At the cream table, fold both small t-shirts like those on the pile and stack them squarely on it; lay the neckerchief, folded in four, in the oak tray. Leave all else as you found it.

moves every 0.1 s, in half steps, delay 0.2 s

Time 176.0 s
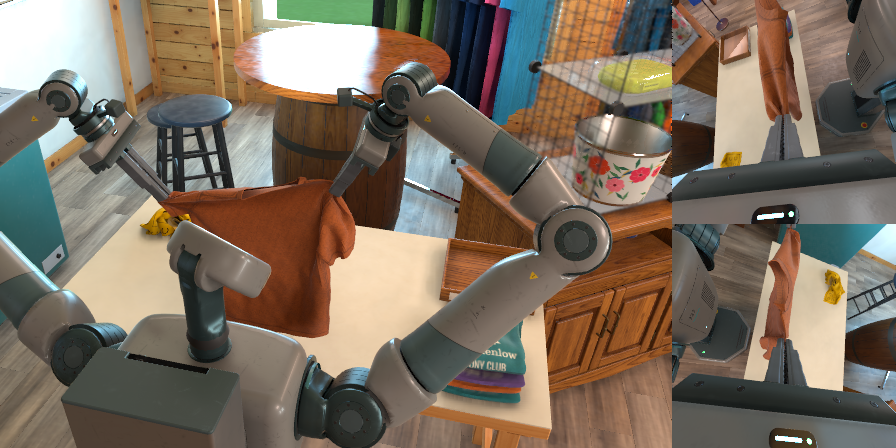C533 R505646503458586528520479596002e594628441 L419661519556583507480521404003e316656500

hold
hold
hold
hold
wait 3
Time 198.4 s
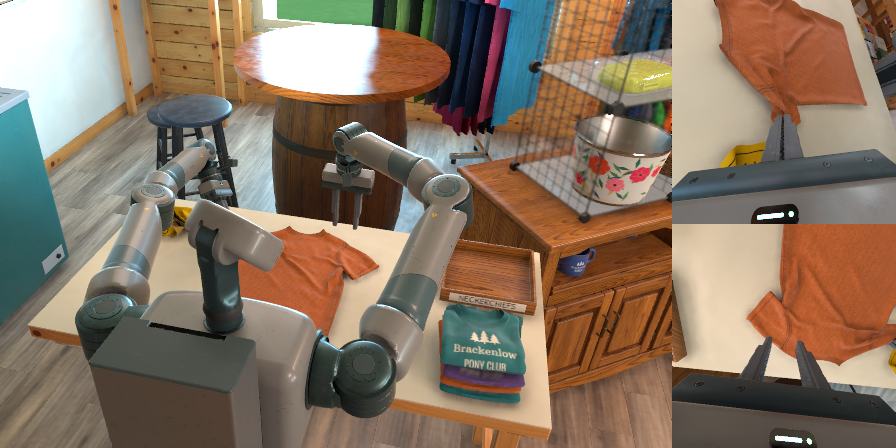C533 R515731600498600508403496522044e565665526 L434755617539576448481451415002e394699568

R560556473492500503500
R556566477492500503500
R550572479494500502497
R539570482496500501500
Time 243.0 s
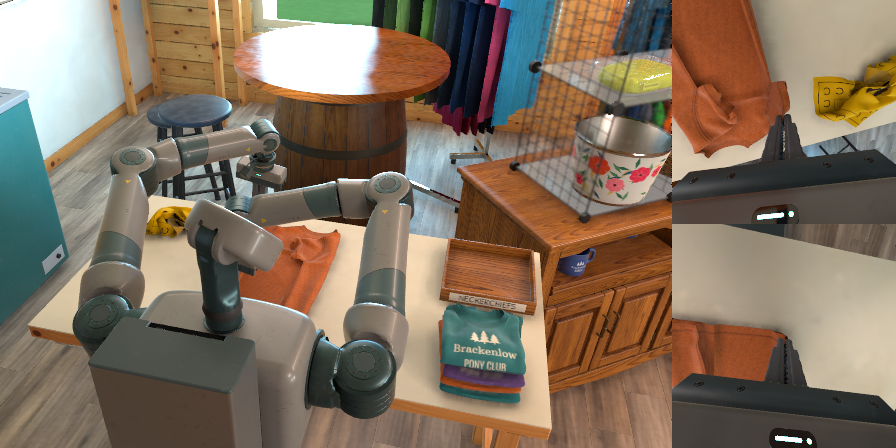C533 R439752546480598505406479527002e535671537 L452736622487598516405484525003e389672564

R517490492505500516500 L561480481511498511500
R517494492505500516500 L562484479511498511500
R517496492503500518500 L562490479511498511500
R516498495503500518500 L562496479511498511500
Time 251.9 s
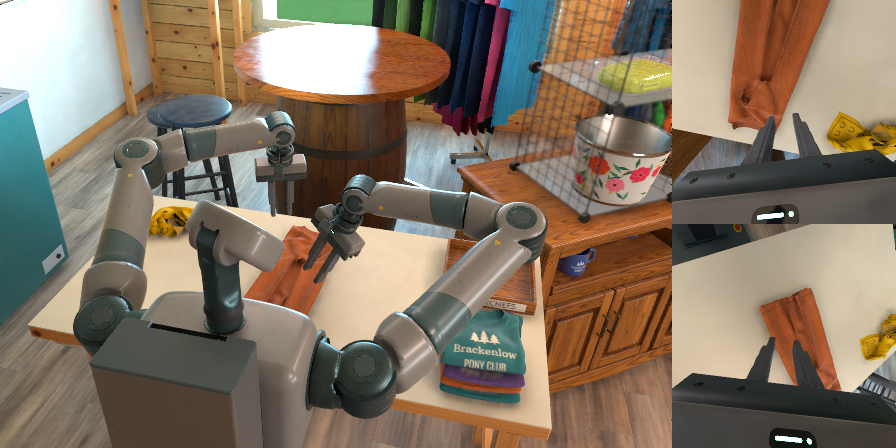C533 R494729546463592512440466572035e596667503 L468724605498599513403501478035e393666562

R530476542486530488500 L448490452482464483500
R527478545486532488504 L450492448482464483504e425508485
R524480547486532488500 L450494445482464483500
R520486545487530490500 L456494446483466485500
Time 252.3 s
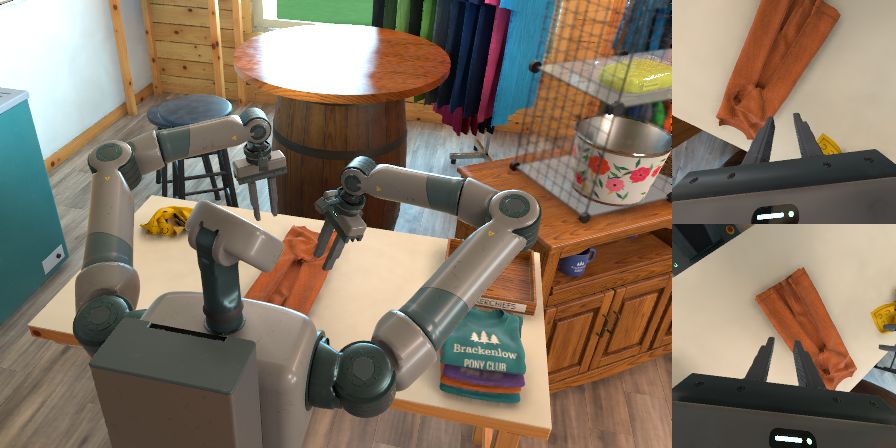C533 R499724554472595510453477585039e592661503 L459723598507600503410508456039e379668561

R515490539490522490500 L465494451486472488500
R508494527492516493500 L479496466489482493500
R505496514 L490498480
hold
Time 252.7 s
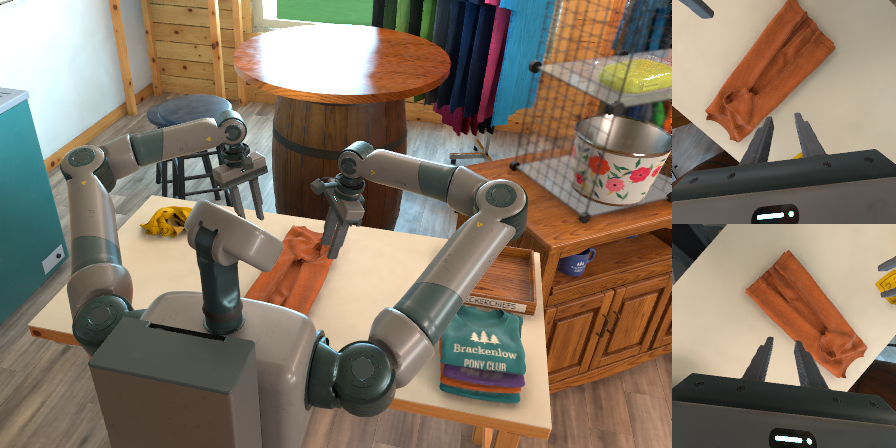C533 R502722561479597506467487593039e587658507 L451722589516599497422510439039e365669557

hold
L500498497500500500500
hold
hold
hold
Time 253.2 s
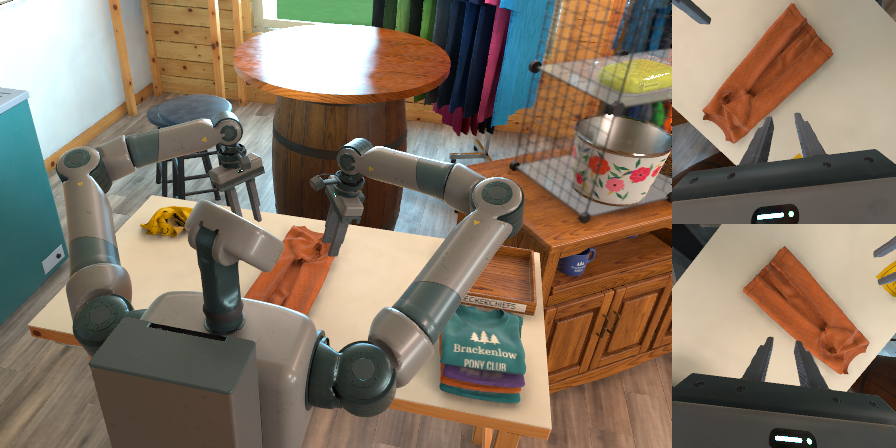C533 R503722563480598506469488594039e585657508 L450722588517598495423510437039e363670556

L503498498
R502498496
hold
L500498497
hold
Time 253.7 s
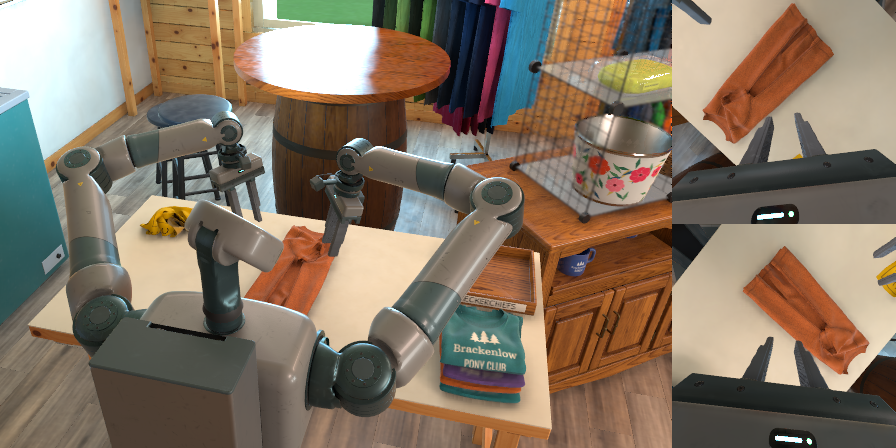C533 R503722563480598506469488594039e585657508 L451722588517598495423510437039e363670556

hold
R492504486500506500500 L499502476499494498500
R482510471500512503503 L499510450499488498503
R469518450498522504500e501490494 L498518416498478497500
R461526437498528504500e498486494 L498526396496472495500
R456532430497532502500e495484496 L497532388495468496500
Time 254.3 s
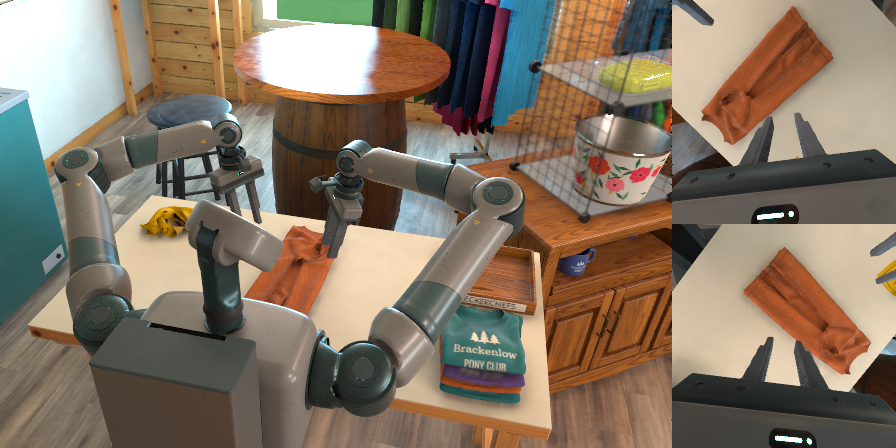C533 R502723561480598506472488595039e585657508 L451723585517598495425510435039e361670555

R455538432496534505500e490488500 L497538391494466495500
R458542436496534505500 L497542398492466496500
R462546441496534505503 L498546406492466496503e473508488
R464546444496534505500 L499548414492466496500e478510492
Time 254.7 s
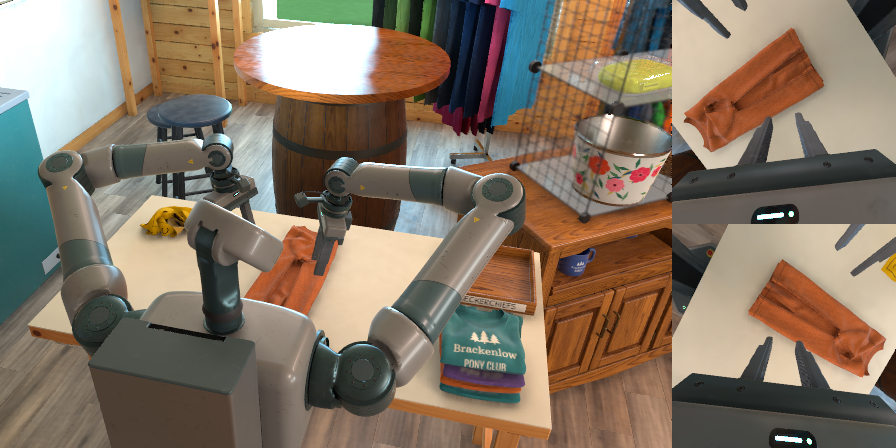C533 R495728550479597509490489599042e585653506 L450728567520598497438510422042e354670552

R467548447496532505500 L500550422494466495500e485512494
R468552449496530505500 L502554430496470495500e489516499
R470556452498524504500 L502556438498474497500
R471562456500520503500 L503562445498480497500
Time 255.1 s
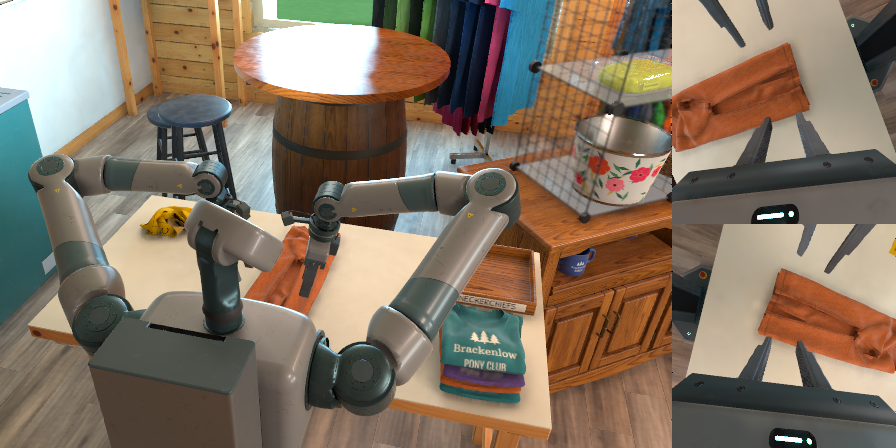C533 R488737540478597511511491599045e581651508 L450737552523597498457508410045e350672550

R475564461501516502500 L503564452500484497500
R484560472503512500500 L501560466500490497500
R491552482 L500550480502494499500
R497538492e489520519 L501536492
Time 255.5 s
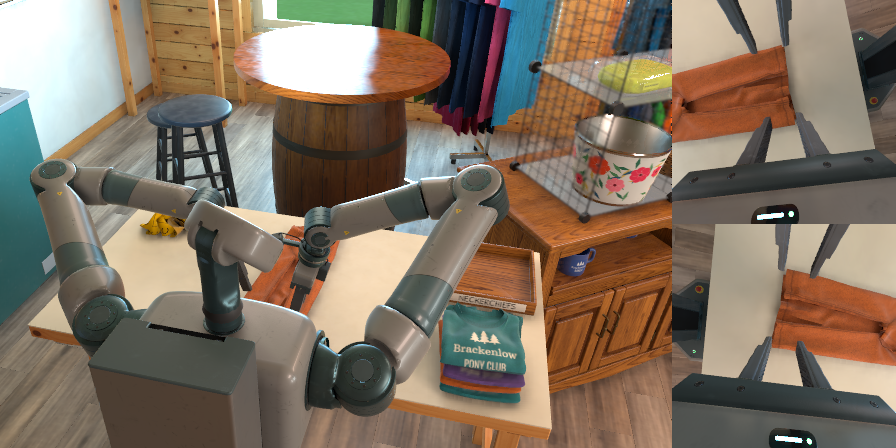C533 R483748533479597514525492597045e576652513 L450748542525597501470508405045e350676551

R499524496 L502524496
R500512497 L500512497
L500504497500500500500
hold
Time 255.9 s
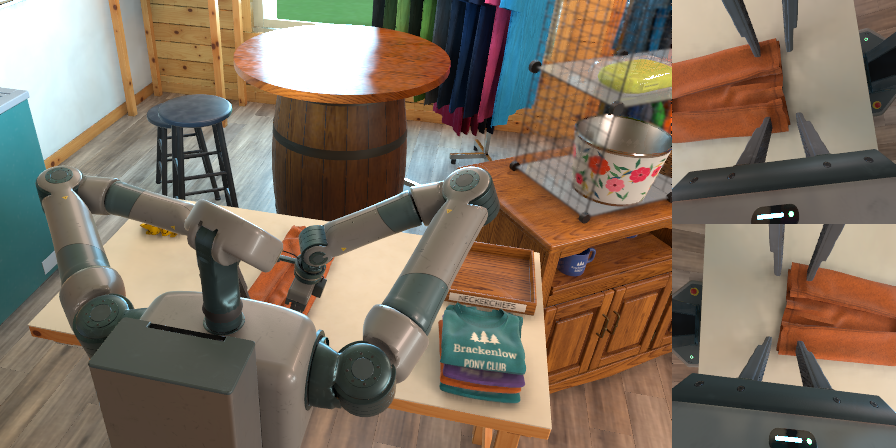C533 R482755531479597515527491596045e573656517 L450756539526597502472509404045e350680553

hold
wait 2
R500498500500502500500
R499500498 L500500500
R499502498497502500500 L500502500
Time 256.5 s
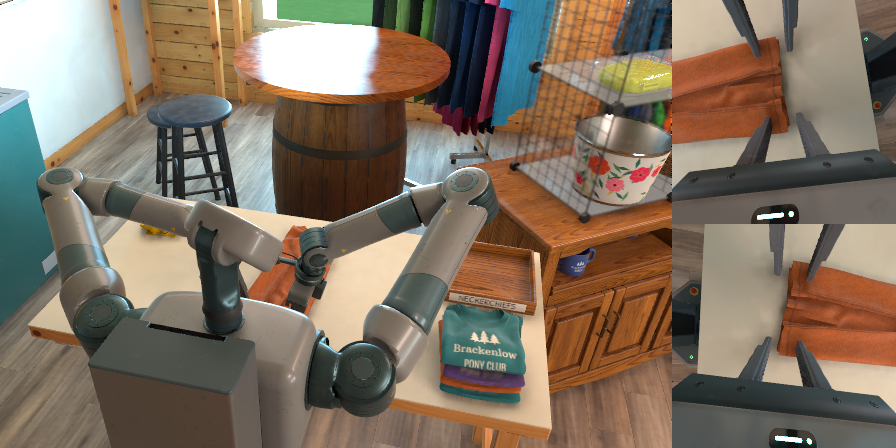C533 R482756530479597515527491596045e573656517 L450756539526597502472509404045e350681553

R500504497 L502504499
R500506500 L502504499
L503504498
R499504498 L503504498
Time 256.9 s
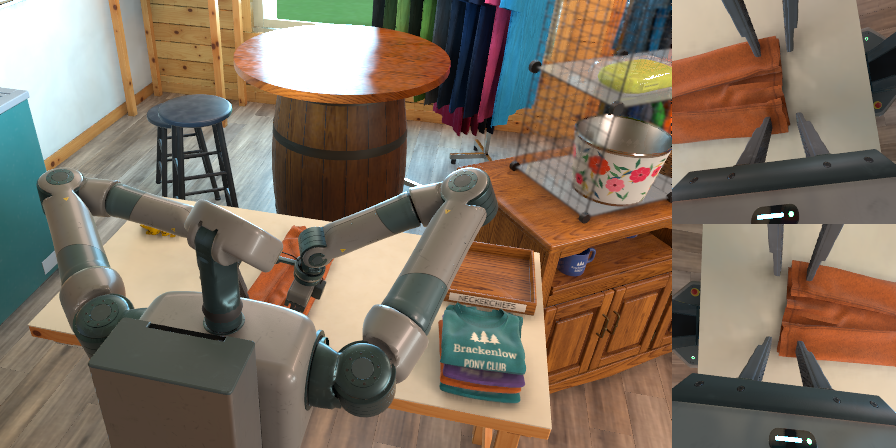C533 R482757531479597514528492596045e573657517 L450757540526597502472509404045e350681553

R499504498 L503504498
R500506500503500500494 L502504499500500500494
R500506503 L502504503
R501504504503500500495 L504504505503500500494
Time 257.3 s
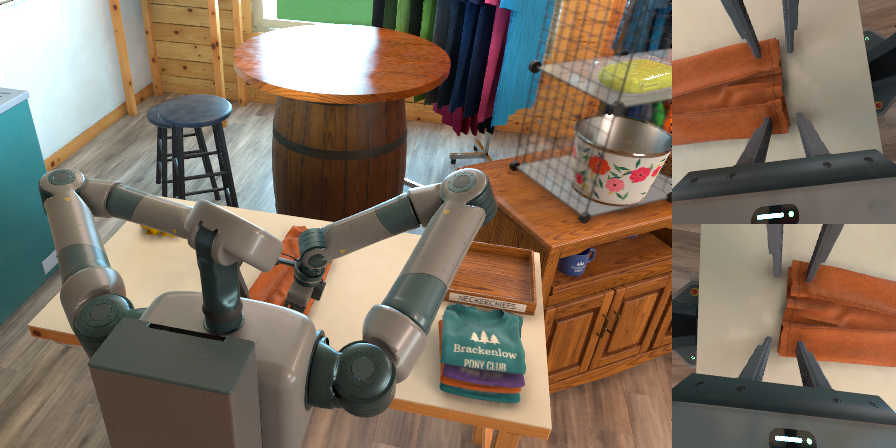C533 R481758531479597514528492596044e573657518 L451758540526597502472509404043e351682553

R502504506504500499500 L503504508504500499500
R505504509506500498490 L505504509506500498492
R504504512506500498490 L504504512506500498490
R503502510506500498495 L505502509506500498494
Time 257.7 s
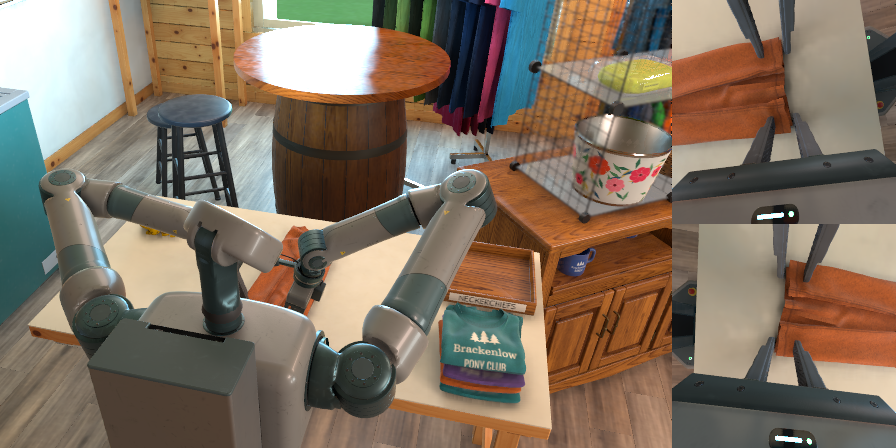C533 R482758531479597516528490595025e573658518 L451758540526597503472510404026e351682553

R504502512508500497500 L505502509509500498500
R503502510509500498493 L505502509510500497493
R504502512509500498500 L504502512
R503502508507500499495 L503502508508500497495
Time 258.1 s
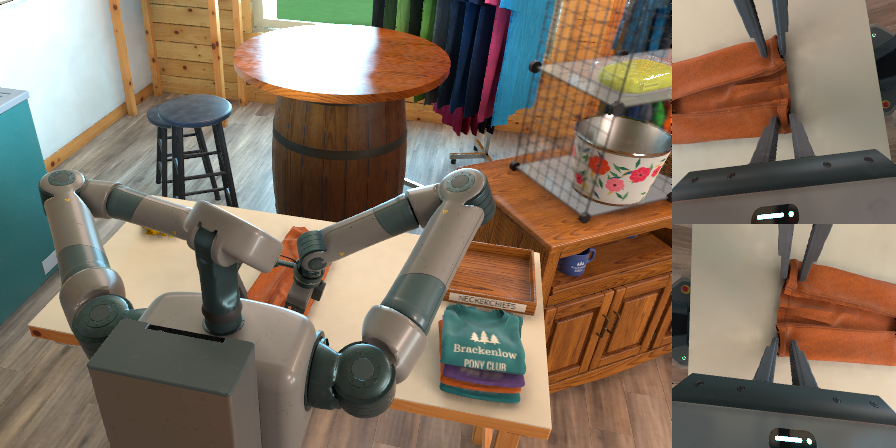C533 R482758533481596519528486595013e572658518 L451758542527596506472514405014e351682553

R505502509506500498500 L505500509506500498500
R502502506506500498500 L503500508506500498495
R503502508 L503500508504500499495
L502502503
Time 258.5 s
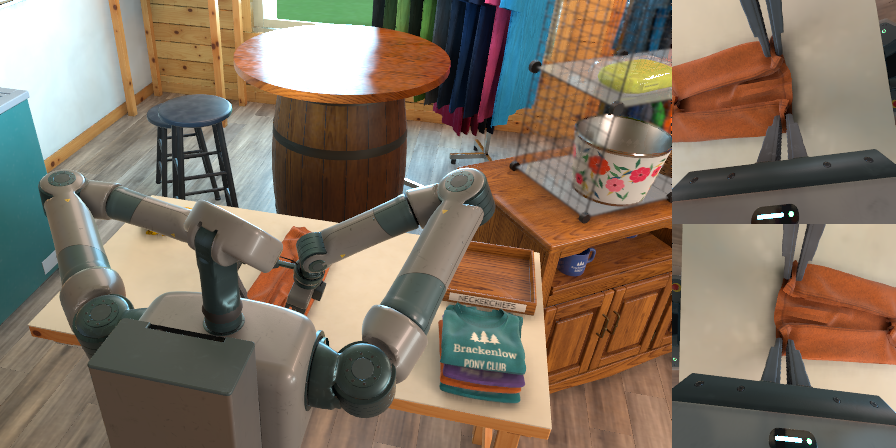C533 R482758535482596523528483594008e572657518 L452758543528595510473518405004e351683553

R502502503500500500500
R501502502500500500495
L501500502500500500490
hold
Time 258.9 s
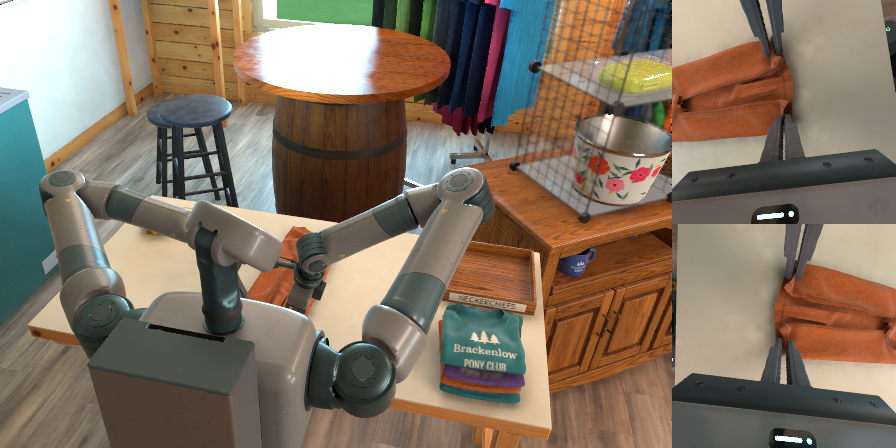C533 R483758535482595524528481594008e571657519 L452758544528595511473519406005e351683553

hold
hold
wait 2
R502490499496500501500 L501490502497500500500
R504478502494500502500 L501476504494500502500
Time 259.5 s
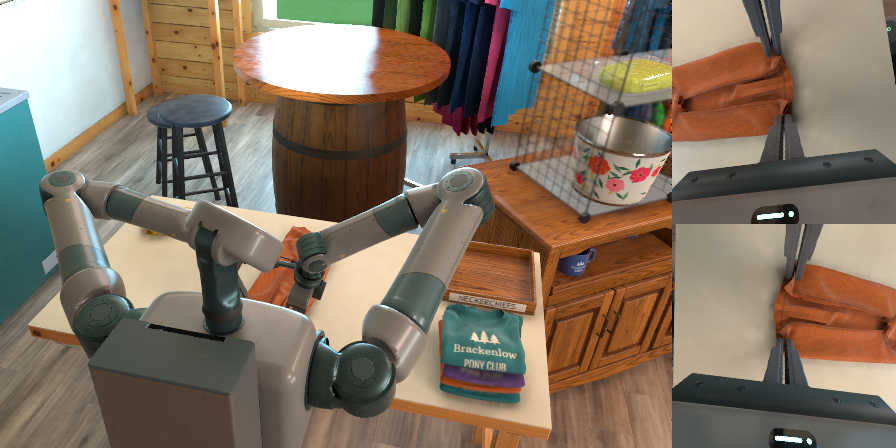C533 R483758536482595525528481594004e571657519 L452758545528595511473519406004e351683553

R505458506491500505500 L502458509490500503500
R507442509488498504500 L503442510488500504500
R507432512488498504500e523472467 L504434512488500504500
R506430511488500504500e518472471 L504430512488500504500
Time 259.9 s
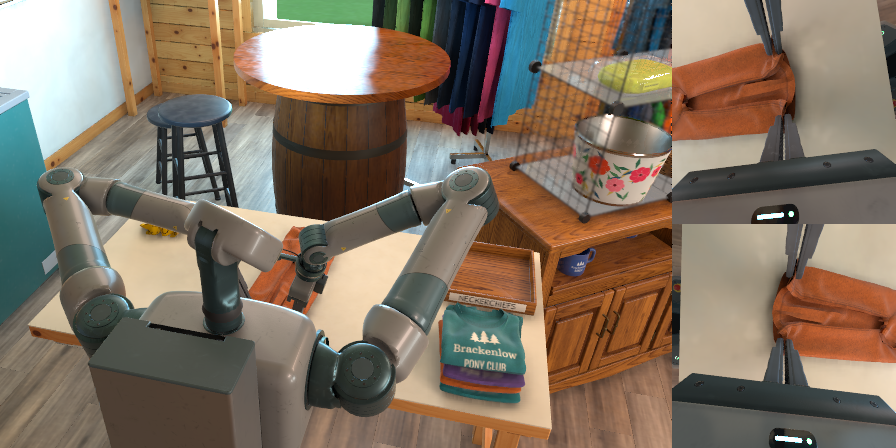C533 R483754537481596521528485595004e573656517 L452754546527596507473515405004e351681553

R503430510490500503500 L504430512490500503500
R505430509491500502500 L505428509491500502500
R503430510491500502500 L505430509491500502500e508464494
R505430509492500503500 L505430509491500502500
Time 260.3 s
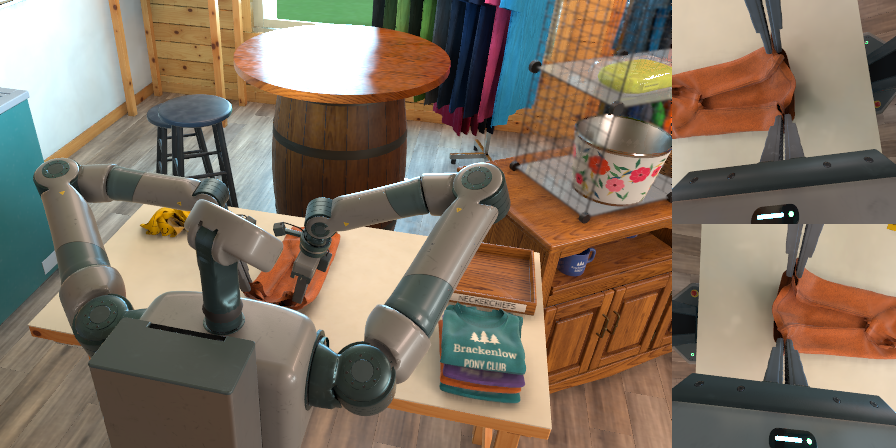C533 R484742539479597514528492596004e577651511 L453742548525597501472508404004e351675552

R503430510492500503500 L506430511492500503500
R504430512492500503500 L504430512492500503500
R505432514491500502500 L505432514492500503500
R506434518e498486491 L506432518494500502500
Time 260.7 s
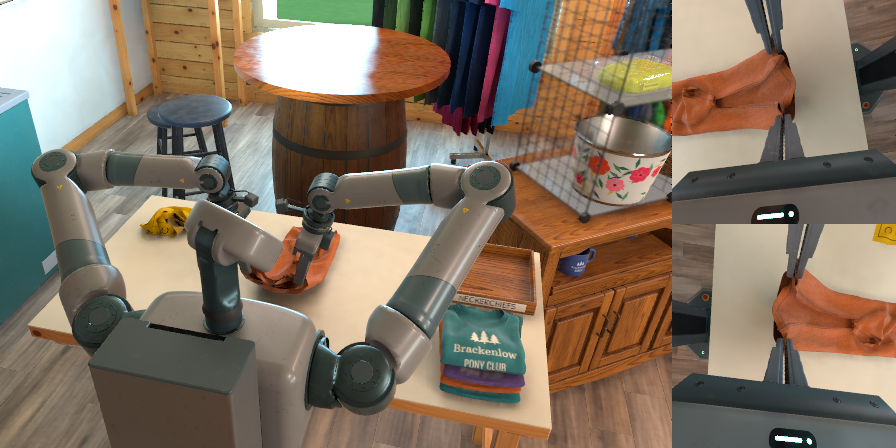C533 R485729541477597509528497596004e579648508 L453729550524597496472503404004e352668551

R506434521494500502500e497486492 L507434522494500502500
R507436522496500501500 L507436522
R508446519496500501500 L506446518496500501500
R507460515 L505458514
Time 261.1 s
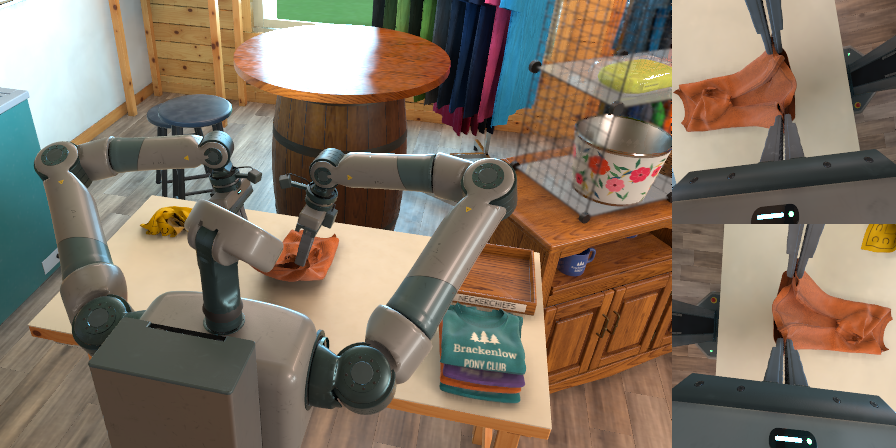C533 R486718545476597505528502596004e579645506 L454718554523597492472498404004e355664550

R503476508498500501500 L505476509498500501500
L502488503498500501500
R500496500
hold
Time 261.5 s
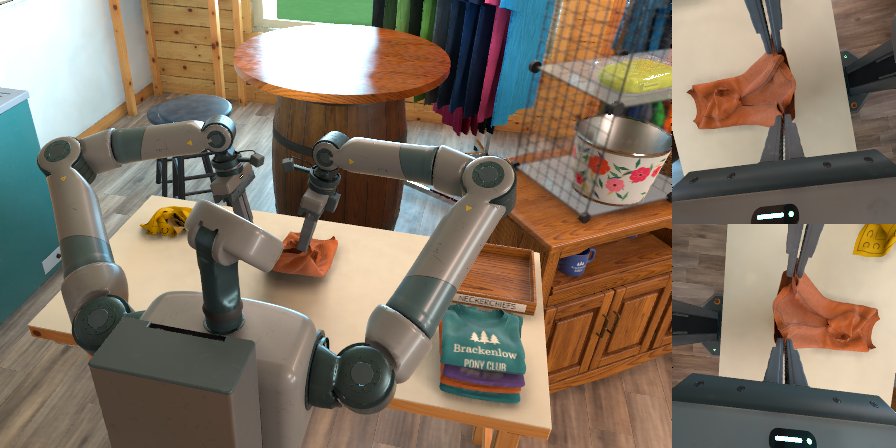C533 R487711548476597503528503596004e578644505 L455711557522597490472497404004e358661550

hold
hold
R497498487 L496498488
R494498476497500500500 L493498478
R489496460 L489498460498500501500e488494491
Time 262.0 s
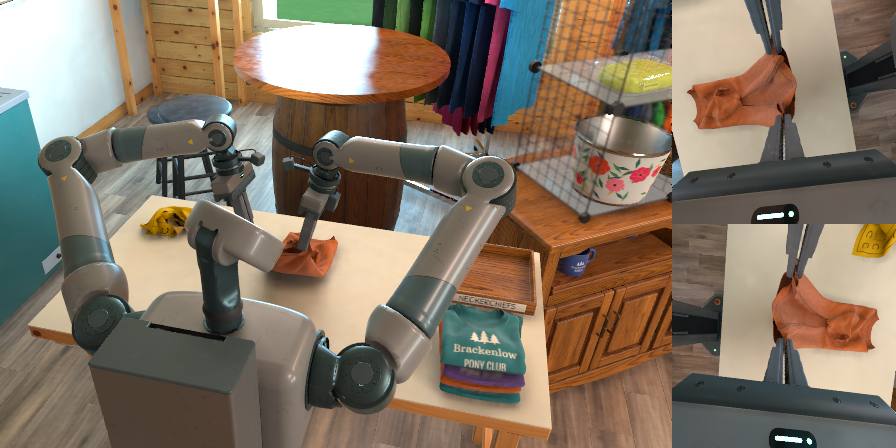C533 R487711548475597503528504596004e578644505 L455711557522597490472496404004e358661551

R486496450 L486496450e486492488
R484496444498500501500 L484496444496500501500e483492488
R485496441496500501500 L485496441
R485496441 L485498441
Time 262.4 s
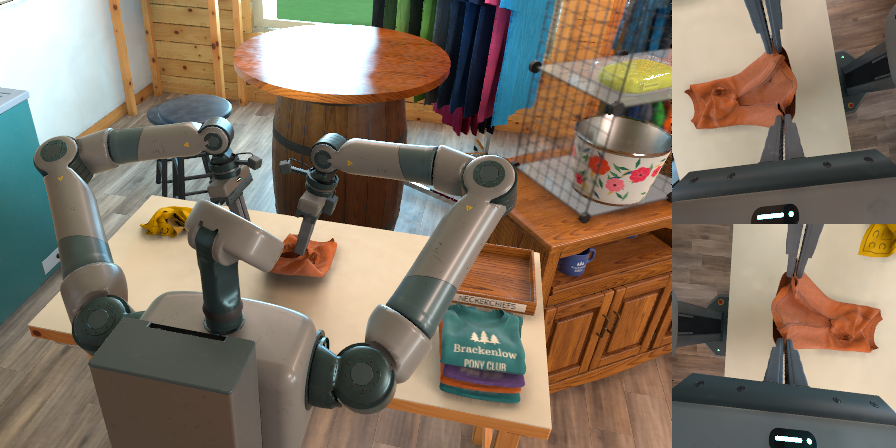C533 R485711543476597502528504596004e578643504 L454711552522597490472496404004e356660549

R484498444496500501500 L484498444496500501500
R488498451e497488490 L485498451
R491498462 L489498460
R494498476
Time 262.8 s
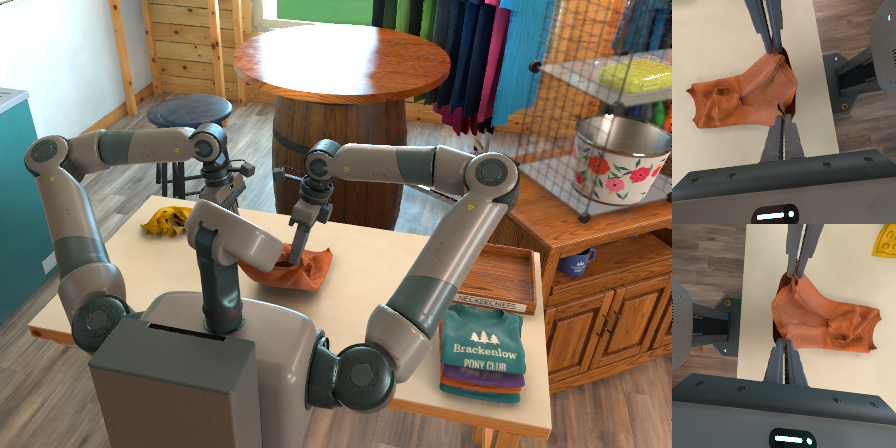C533 R482711533475597501528506596004e578640502 L451711542522597488473495404004e353659547

L499498488
R499498496498500501500
hold
hold
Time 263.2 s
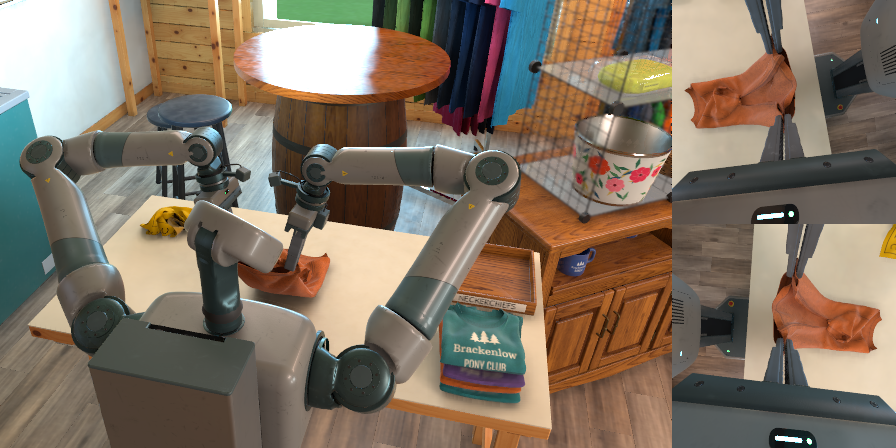C533 R481711528475597500528507596004e578638501 L449711537522597487473493404004e351658546

hold
R505500509498500501500 L503498508498500501500
R509500521496500501500 L509500521496500501500
R515504539491500502500 L514502537492500503500
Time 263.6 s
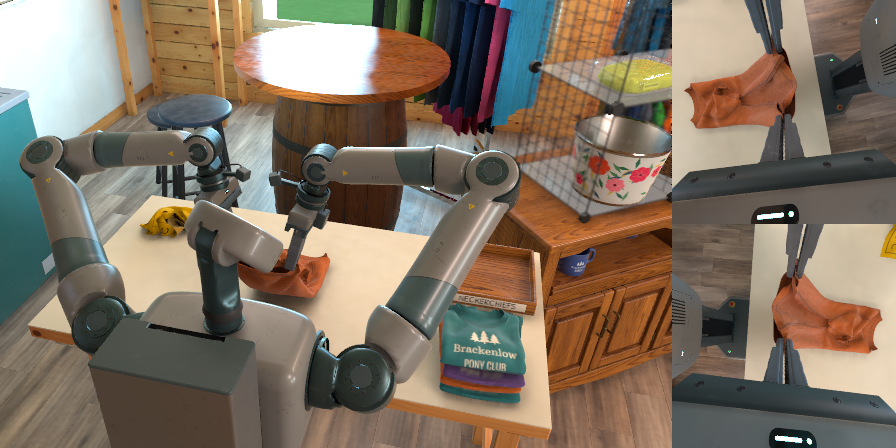C533 R481710528475597500528507596004e578639501 L449711537522597487472493404004e351658546

R519506551490500503500 L518506552490500503500e530512522
R521508557490500503500 L520508558488500504500e534512524
R520510558490500503500 L520510558488500504500
R518512557490500503500 L518510557488500504500
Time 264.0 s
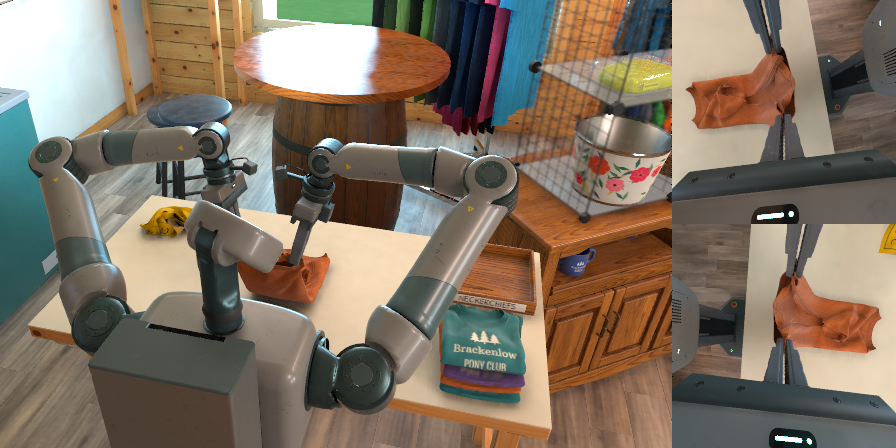C533 R484711535473596495527513595004e579643504 L452711544520596482472488405004e354660548

R518512557488500504500 L518512557488500504500
R518514557488500504500 L518514557488500504500
R517516555487500503500e486534531 L517516555488500504500
R517518555487500503500e482532532 L517518555488500504500
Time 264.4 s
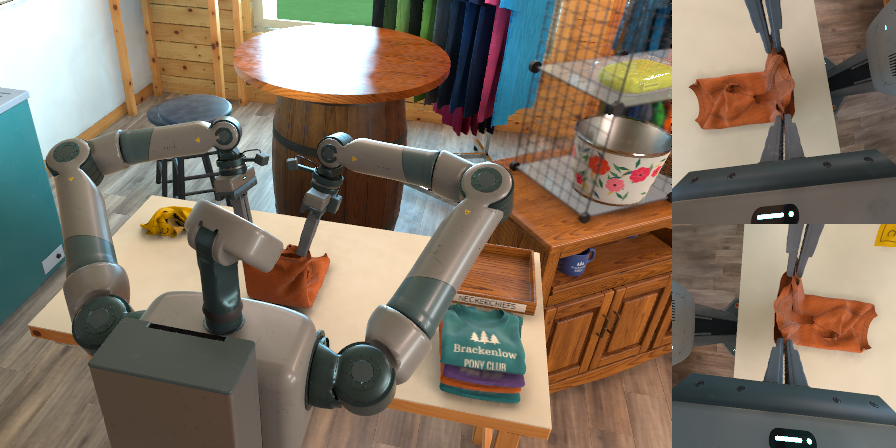C533 R487713546471595488527520594004e579649509 L455714555518595474473479406004e361663553

R514520555485500504500 L516520553488500504500
R516524553485500504500 L516524553486500505500
R516528553485500504500 L516528553486500505500
R516530553486500505500 L516530553485500504500
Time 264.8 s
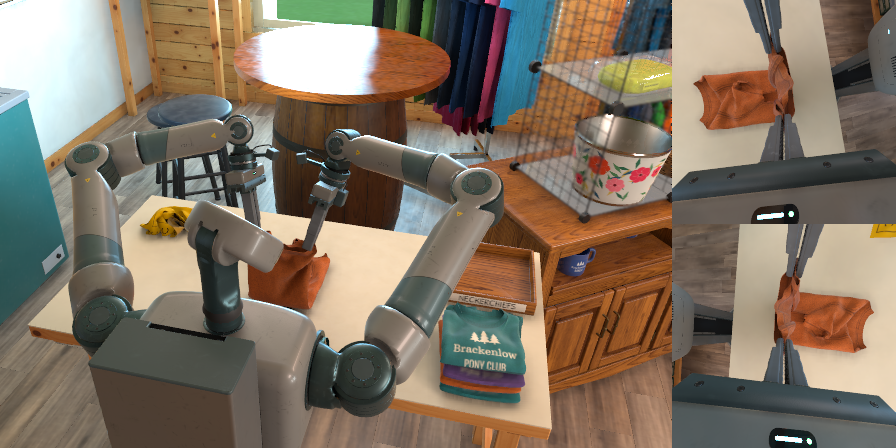C533 R490717556469593479526530592004e576655514 L458717565515593466473471408004e368667557

R515532552486500505500 L516532551485500504500e554526521
R514534547488500504500 L515532549488498504500
R514534547487502503500 L516534546488498504500
R514536547488502501500 L513536546488500504500
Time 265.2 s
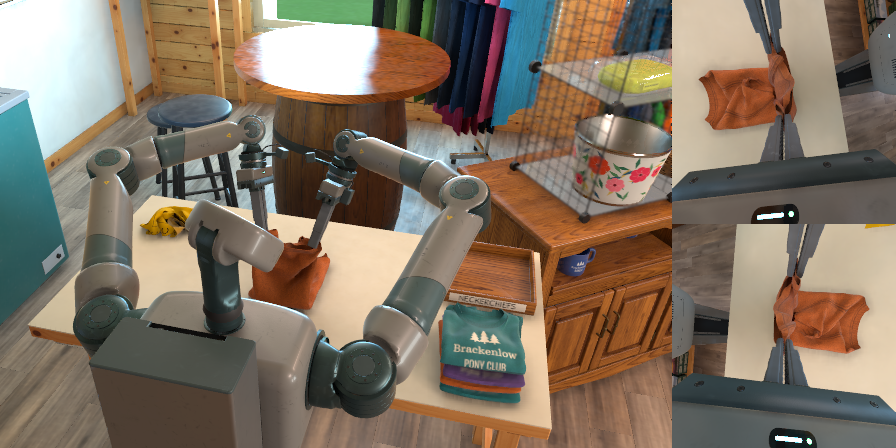C533 R493723566466589470525539589004e572663520 L461723575513589457474461412004e377672561

R514538547488500501500 L513538546488500504500
R513542546490500503500 L514542545488500504500
R513542543488500504500 L514542545491500505500
R513544540488500504500 L513544540491500505500
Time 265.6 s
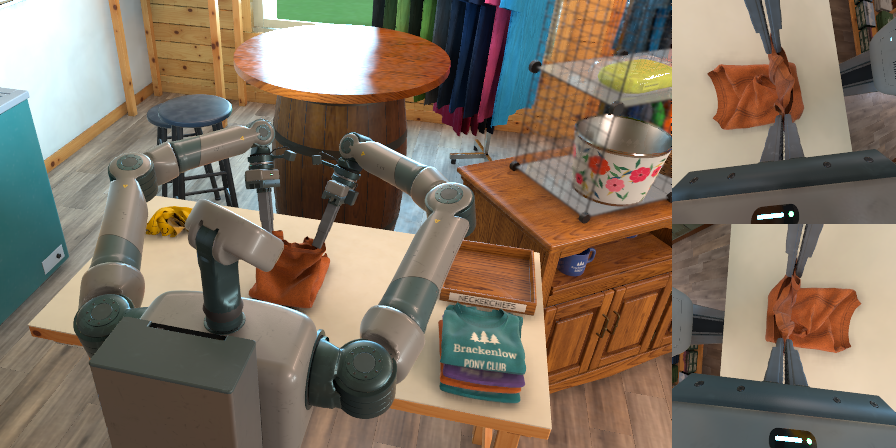C533 R495729574465586464525546585004e567670526 L463729583511586450475454415004e387677565

R512546539490500503500 L512546539491500505500
R511550537491500502500 L510550535490500503500
R509552534493500501500 L510552535
R509554531493500501500 L510552533494500502500
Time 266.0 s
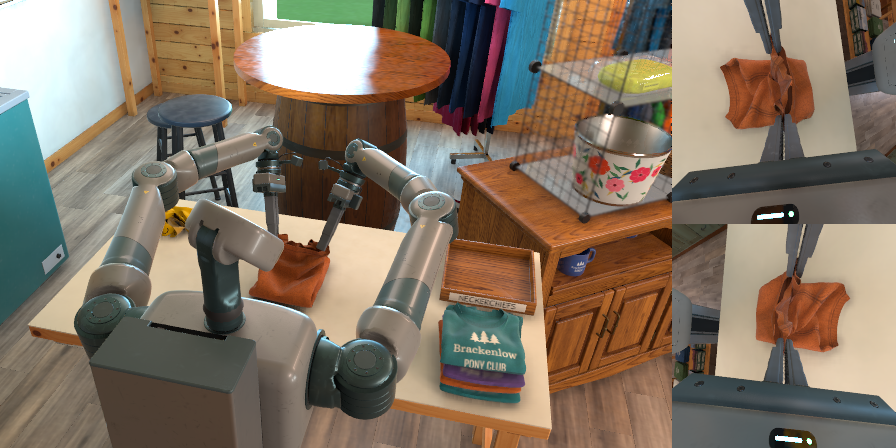C533 R497737582462582458523553582004e559679532 L466737591509583444477447418004e399683567

R509552528496500501500 L509552528495500504500
R508546524496500501500 L507546522
R505536516 L504538515497500502500
R503520508 L502522506
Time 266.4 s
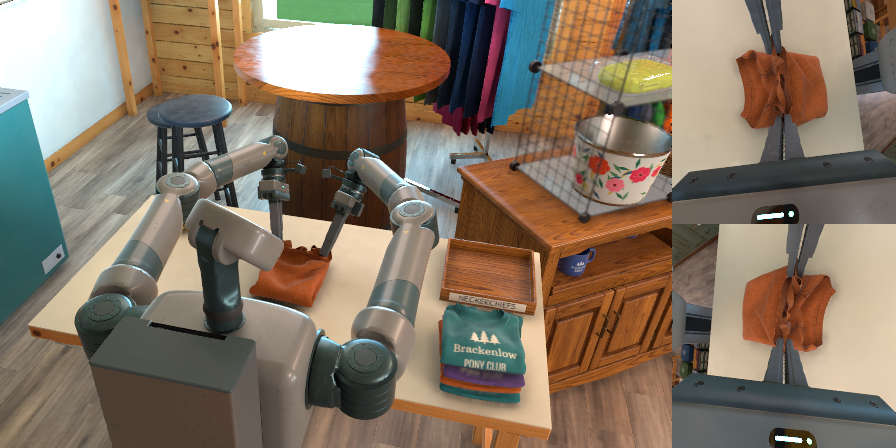C533 R499747588462580454523556579004e550688536 L467747597508580440477443421004e411691567

R500508500
hold
hold
hold
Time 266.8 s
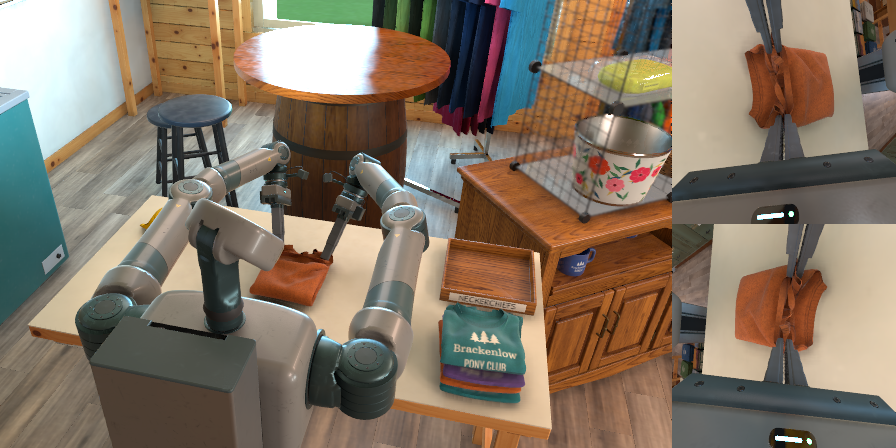C533 R500751590462580453523557579004e545692538 L468751599508579440478442421004e418695567

hold
L499498496
hold
R501498494
L499498496
hold
R499498496
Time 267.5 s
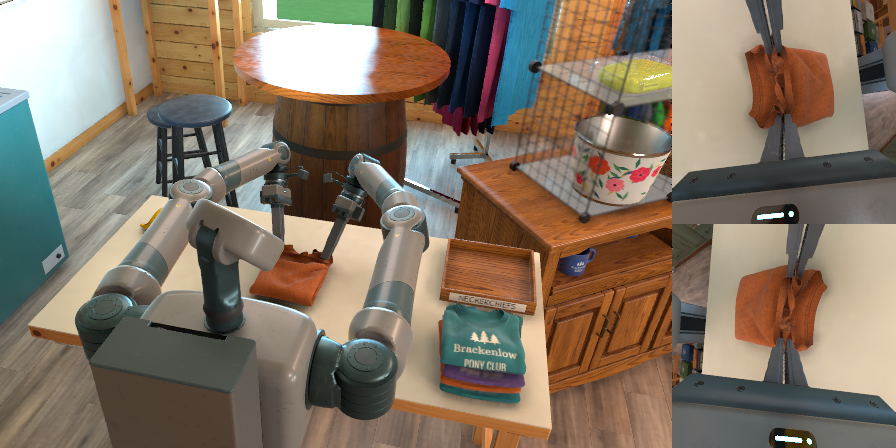C533 R500751590462580453523557579004e545692538 L468751599508579440478442421004e418694567

hold
hold
R503502500504500499500 L500502500506502498500
R504506505513500497510 L499504506514502495510
R506508511524500494504 L500506510524502492504
